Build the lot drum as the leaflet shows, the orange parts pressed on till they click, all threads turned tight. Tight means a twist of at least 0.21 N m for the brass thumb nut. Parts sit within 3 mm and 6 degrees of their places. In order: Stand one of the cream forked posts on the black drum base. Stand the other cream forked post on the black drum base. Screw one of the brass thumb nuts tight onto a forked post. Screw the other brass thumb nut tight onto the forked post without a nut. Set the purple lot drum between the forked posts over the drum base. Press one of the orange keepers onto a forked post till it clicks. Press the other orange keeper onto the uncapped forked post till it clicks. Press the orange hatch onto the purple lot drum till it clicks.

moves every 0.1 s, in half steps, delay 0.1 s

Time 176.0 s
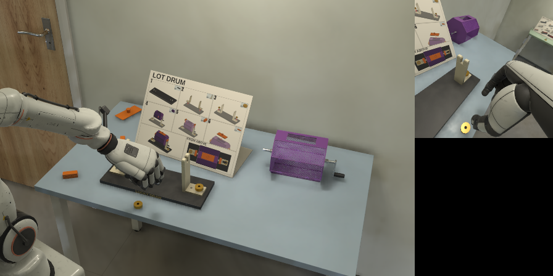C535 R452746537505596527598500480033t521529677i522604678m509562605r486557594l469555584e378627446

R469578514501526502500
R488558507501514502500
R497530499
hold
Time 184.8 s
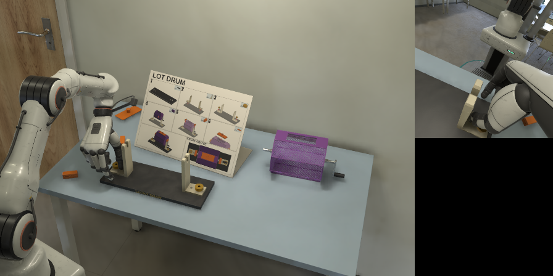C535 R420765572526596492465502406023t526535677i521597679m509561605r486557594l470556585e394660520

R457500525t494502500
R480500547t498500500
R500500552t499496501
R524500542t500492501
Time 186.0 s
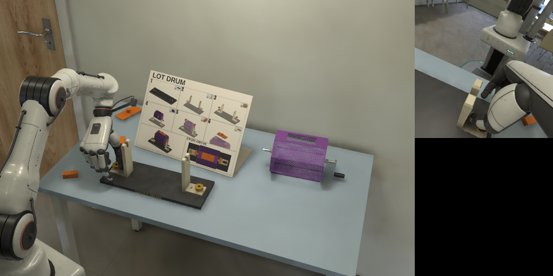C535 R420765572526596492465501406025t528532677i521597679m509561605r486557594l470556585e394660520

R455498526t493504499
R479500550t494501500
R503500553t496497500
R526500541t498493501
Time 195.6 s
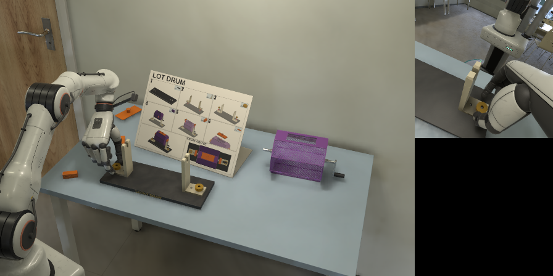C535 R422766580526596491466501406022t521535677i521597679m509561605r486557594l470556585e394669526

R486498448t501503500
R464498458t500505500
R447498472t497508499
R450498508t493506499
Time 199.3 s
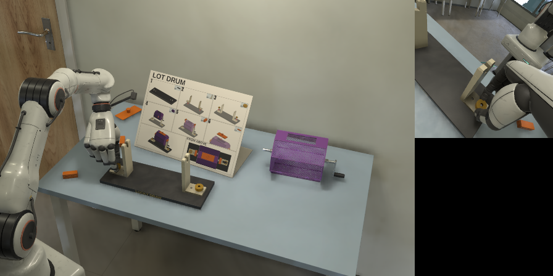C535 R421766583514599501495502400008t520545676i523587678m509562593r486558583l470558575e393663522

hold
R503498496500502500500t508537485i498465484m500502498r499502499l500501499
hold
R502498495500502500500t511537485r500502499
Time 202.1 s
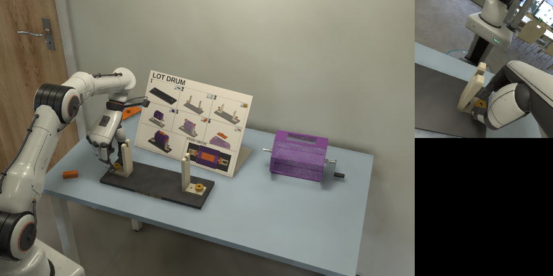C535 R420766583512599494447501415010t528544677i524587678m509564589r486561580l469560572e400669524

Rt498499500i502502500
Rt500498500i501502500
R499498498t499494500i500505500m500499503r500499502l500499502
Rt498494500i498507500m500499508r500496504l500500504
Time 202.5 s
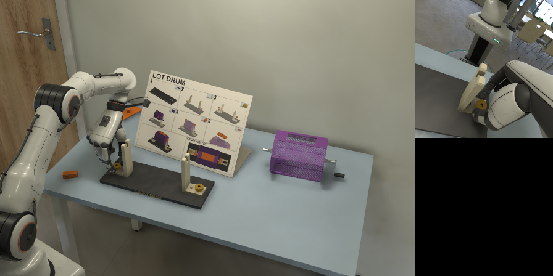C535 R421766583512599494447502415014t525542677i526590678m509564589r486561580l469560572e401669524

Rt497496500i496505500m500499508r500498508l500498505
Rm500500509r500499506l501497508
Rt498500500m500500508r500500504l501498505
R503496496502498499500i499500500m500500503r500500503
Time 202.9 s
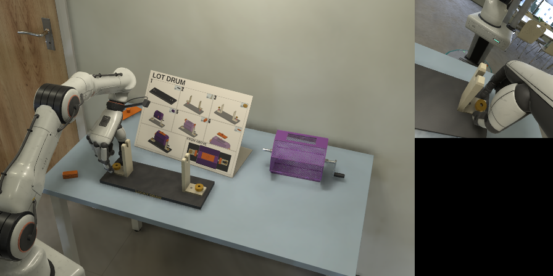C535 R421766583512599494447502415022t523536677i523596678m509563598r486558587l469558578e400669524

R503494496504492498500i499500500m499500503r500500503l501500502
R503496496504472498500m499500503r500500503
R500498496502452499500m500500503r500500503l500500502
R500498496500440500500m500500502r500500503l500499502
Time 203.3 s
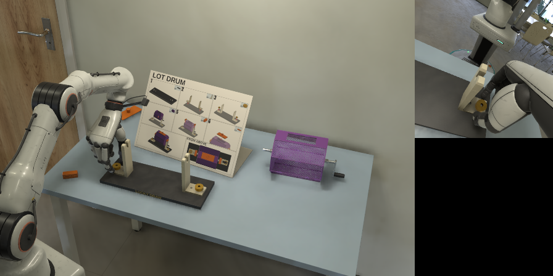C535 R421766583514599497455504411022t522536677i522596678m509562603r486558590l470557582e399667523

R500498496499440498500
R501498497499462498500l501499501
R501498497
hold
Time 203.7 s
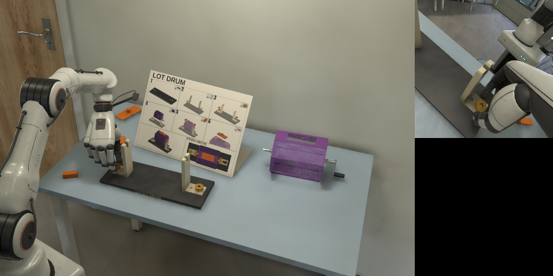C535 R421766583514599503492504400022t522536677i522596678m509562605r486557593l469556584e393662521

hold
R497498499t500504500i500497500
R496498500498500501500t500510500i500491500
Rt500512500i501488500
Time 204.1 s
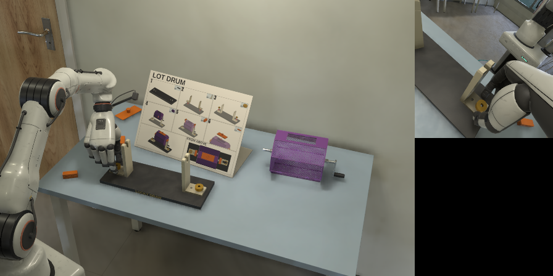C535 R421766583514599503493504400021t522537677i522596678m509562605r486558593l470556584e393663522

Rt500509498i500491498m500500499r500500499l500500499
R500500496t502520493i503482493m500500496r500500496l500500497
Rt503532487i505470487m500500495l501500496
Rt504535487i506469487m500500495r500500496l501501496
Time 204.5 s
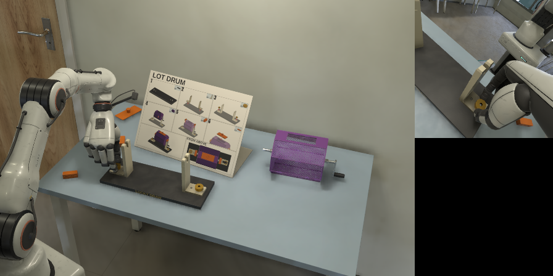C535 R421766583514599502493503400010t521543677i522588678m509562604r486557592l470556583e393663522

Rt504535487i505469488m500500496r500500496l501501496
Rm500500496r500500496
Rm500500496r500501496l501501497
R501498497500504500500m500500496r500501496l500501497
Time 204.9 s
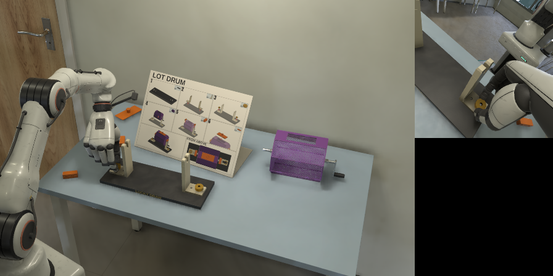C535 R421766583514599502493503400009t521545676i523587677m509563598r486557587l470557578e393663522

R499498498500514500500t505535487m500500496r499501496l500501497
R499498498500524500500m500500496r499501496l500501497
R498498496500518500500m500500496l500501497
hold
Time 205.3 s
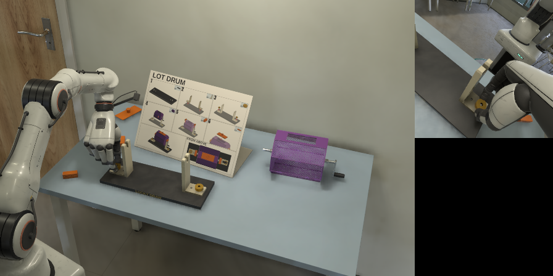C535 R421766583514599500484503401009t519545676i523588677m509563593r486558582l469558575e394665523

R498498496501502502500t508535487m500501497r500502499l500501499
hold
R498498496500504500500
R498498496500512500500
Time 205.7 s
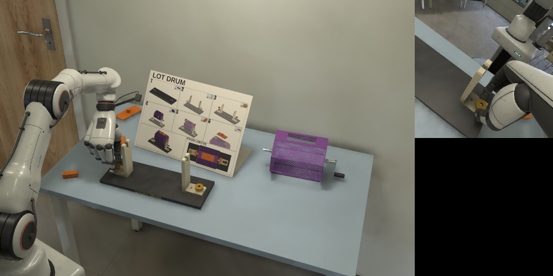C535 R421766583514599500481503402009t519545676i523588677m509564589r486560580l469559573e395665523

R498498496500518500500
R498498496501514502500t509535487r499501499
hold
hold
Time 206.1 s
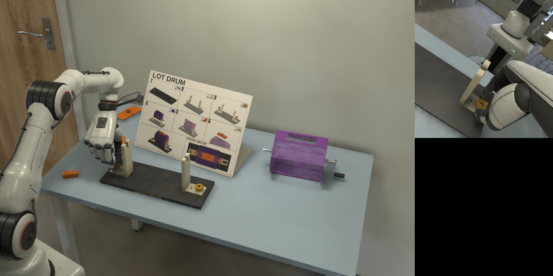C535 R421766583514599499473503404010t519545676i523588677m509564589r486560580l469559573e396666523

R498498496500512500500
R499498498500520500500
hold
R498498496501506502500t510535487
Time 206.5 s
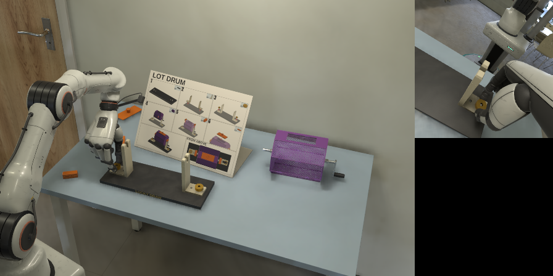C535 R421766583514599498467503406010t519545676i523588677m509564589r485561580l469560572e397667524

hold
hold
R498498496500512500500t511535487
R499498498500520500500
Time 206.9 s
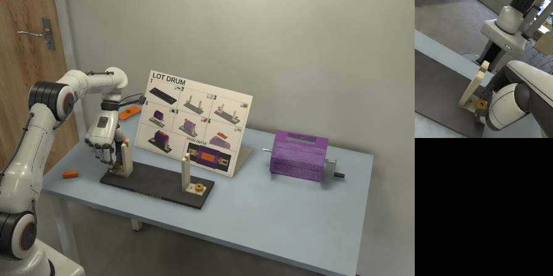C535 R421766583514599498465503406010t519544676i523587677m509564589r485561580l469560572e397667524

R499498498500516500500
hold
Rt512535487
hold
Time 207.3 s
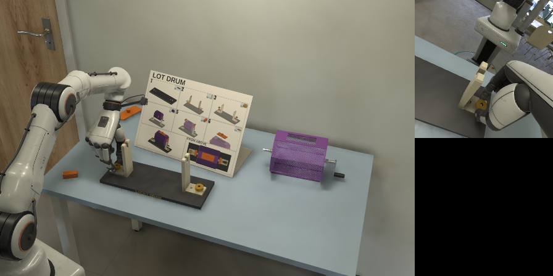C535 R421766583514599497457503410010t519544676i523588678m509564589r485561580l469560572e398668524

R498498496501504502500
R496498497501512502500t513536487i504470488
R497498499500520500500
hold
hold
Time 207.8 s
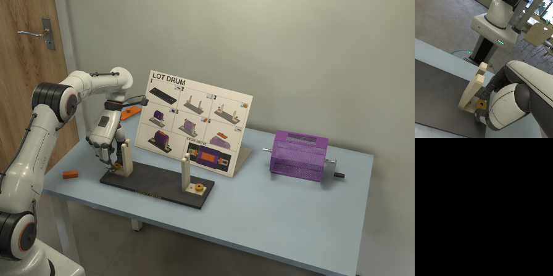C535 R421766583514599496451503413010t520544676i523588678m509564589r485561580l469560572e399668524

R498498496501504502500
hold
Rt514536486
R499498498500504500500
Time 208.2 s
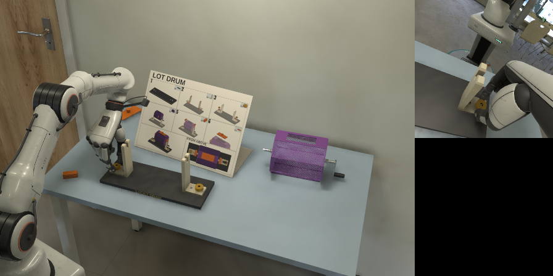C535 R421766583513599496449503414010t519544676i523588678m509564589r485561580l469560572e400668524

R497498499500512500500
R497498499500520500500
R499498498501516502500
hold
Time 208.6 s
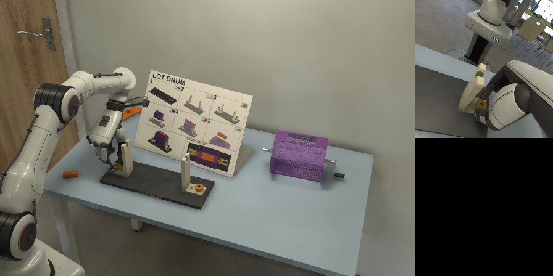C535 R421766583513599494444503417010t520544676i523588678m509564589r485561580l469560572e401668524

hold
Rt500529489
Rt500522492i503477491
Rt500508498i501492498
Rt501500500i500501500
Rt500499500i500501500
Rt500499500i500502500
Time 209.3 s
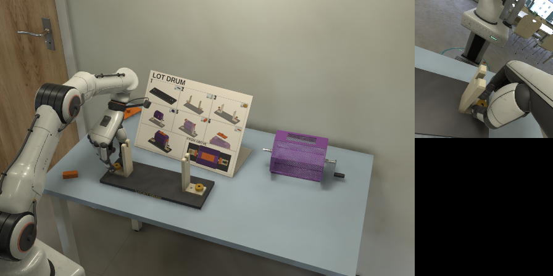C535 R421766583513599494442503419007t531548676i523589678m509564588r485561580l469560572e401668524

Rt499499500i500501500
Rt497494500i500505500m500499503r500499502l500499502
Rt492491500i499506500m500499508l500500504
Rt490490500m500498512r500497508l500498505
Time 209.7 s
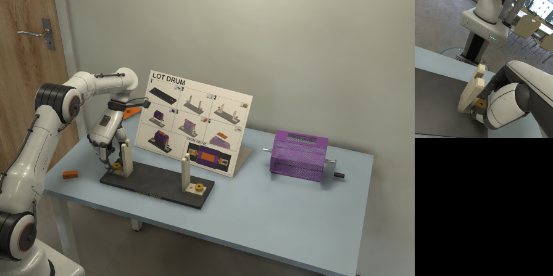C535 R421766584513599494441503419012t531544676i523592678m509563589r485561580l469559573e401668524

Rt493495501i499501500m500498510r500498506l502497508
Rt497499501m500500507
Rm500500503r500500503l501500504
R501496497t499501500m500500503r500500503l500500503
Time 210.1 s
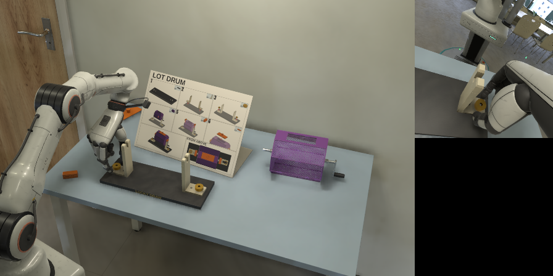C535 R421766584512599494441503419022t522536677i522596678m509561601r485558587l469556581e401668524

R499496498500498500500m499500503r500500503
R499496498500492500500r500500503
R499498498500466500500r500500503l501499501
R500498496500440500500m500501501
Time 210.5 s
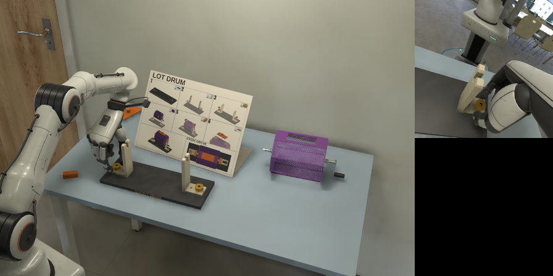C535 R421766584513599495443503418020t521537677i522596678m509561605r486558591l469556584e401668524

R498500496500428500500r500499502
R500500496500430500500
R500500496499456498500
R501498497499484498500
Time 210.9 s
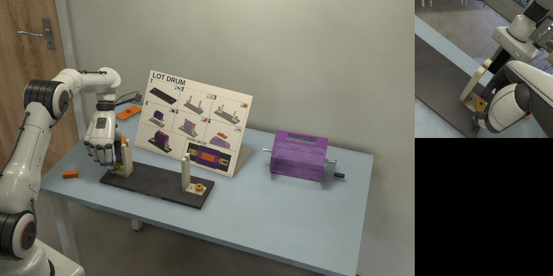C535 R421766584513599501488503401021t521537677i522596678m509562605r486557594l470555585e394664522

hold
hold
R501496497t500503500i500498500
R501496497501500497500t500509500i500492500
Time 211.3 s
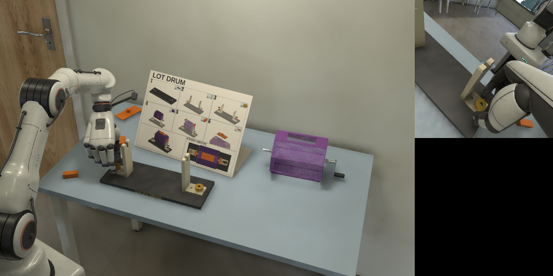C535 R421766584513599502495503400021t521537677i522596678m509562605r486557594l470555585e393663522

Rt500512500i500489500
R501498497t500501500i500498500
Rt501510497i501490497m500500498r500501498l501501498
Rt503525491i504476491m500499495r500500496l501501496
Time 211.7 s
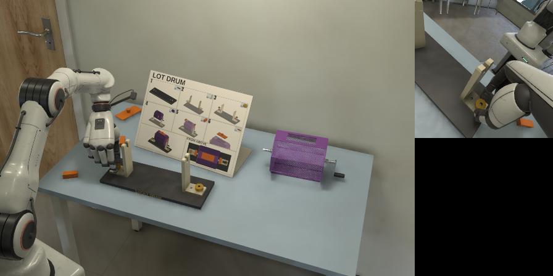C535 R421766583515599502495503400012t521543677i522590678m509562606r486557594l470555585e392663522

Rt504539484i506464484m500499495r500500496
Rm500500495r500500496l501501496
R503496496500500500500t503538485i503463484m500500495r500500496l501501496
Rt505537485i494469486r500501496
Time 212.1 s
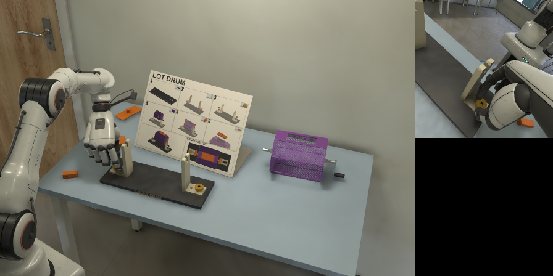C535 R421766584515599502495503400002t521548675i536581676m509562600r486557589l470557580e392663522

Rt504525491i495478490l500500498
Rt504501500i503495498m500500501r500500501l500500501
Rt505491503i508503501m500500503r500500503l500500502
Rt499490502i502505500
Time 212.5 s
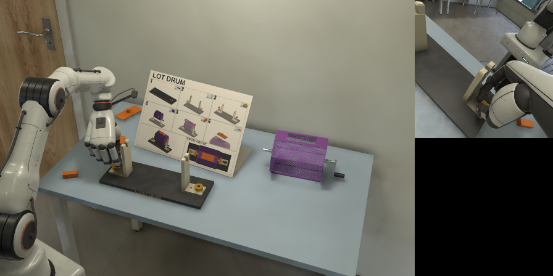C535 R422765584515599503495504400000t522557673i532577675m509561597r486557587l470557578e393662521

Rt498489503i503506501r500500501
Rt497488502i503507501
Rt496481503i500512502m500500502r500500502l500499502
Rt496475503i496513502m500500504r500500503l501499503
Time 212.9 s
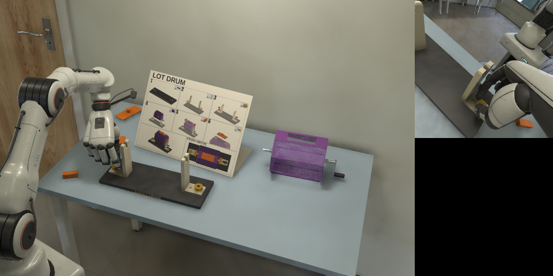C535 R421765583515599502495503400000t524554673i536584676m509561600r486557588l470557579e392662521

Rt496473504i491512502m500501504l501499504
Rt499490501i492506501m500501503r500500503l500500502
R501496497t501501501i493503501m500500502l500500502
Rt501506500i495502500
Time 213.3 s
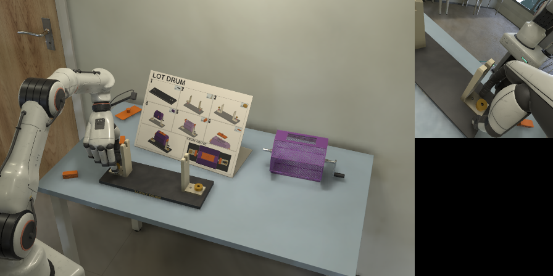C535 R421766583514599502495503400030t520528677i527597678m509562604r486557592l470556583e392663522

Ri496501500m500500501r500500501
hold
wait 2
R498498496501498502500t500505500i499494500
R494498494501496502500t500511500i500489500
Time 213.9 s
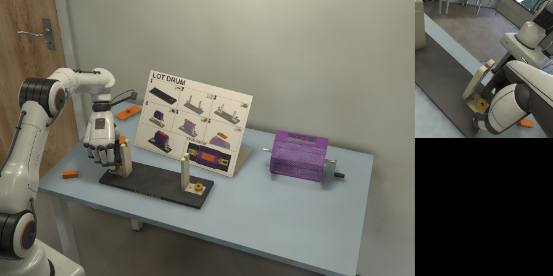C535 R421766583514599502495503400025t521534677i522599678m509562605r486557594l470556584e392663522

R495498496502496499500t500511500i500487500
Rt500511500i500494500
R501498497500500500500t500499500
Rt501511496i502486495m500500498r500500498l501500499
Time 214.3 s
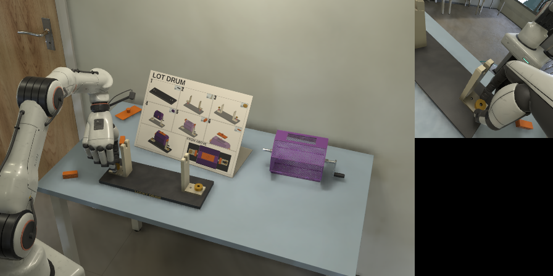C535 R420766583514599503497504400011t521543677i522589679m509562605r486557594l470556584e392662521

Rt503524491i505473490m500499495r500500496l501500496
Rt503534487i506465485r500500496
Rt503533488i506467486m500500495r500500496l501501496
Rt503533488i506466486m500500495r500500496l501501496
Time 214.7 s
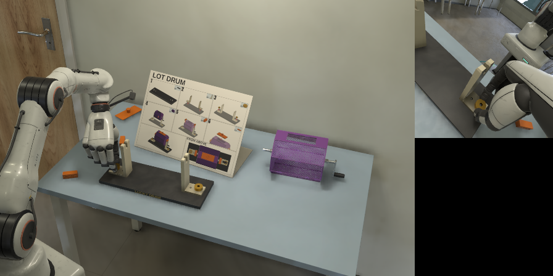C535 R420766583514599503497503400009t522544676i522587678m509561601r486557590l470556581e392662521

Rr500500496
Rm500500496r499501496l500501497
R502498499500502500500m500500496r499501496l500501497
R502498499500512500500
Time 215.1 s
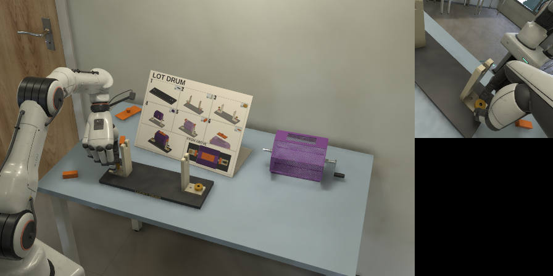C535 R420766583514599503497503400008t523544676i524587678m509561596r486557585l470557577e392662521

R502498499500522500500m500500496r500501496l500501497
R502498499500516500500
R501498497m500501497r500502498l500501498
hold
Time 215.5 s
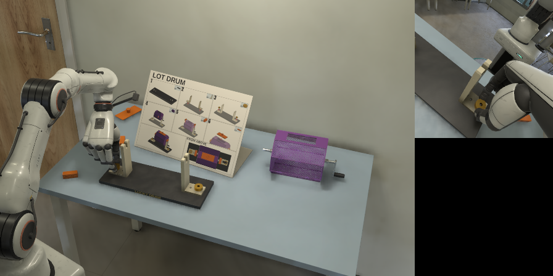C535 R420766583514599501485503401008t520545676i524587678m509562591r486558581l469559573e393664522

Rt506532488m500502498r499502499
R501498497500502500500
R501498497500508500500
R501498497500514500500
R501498497500512500500
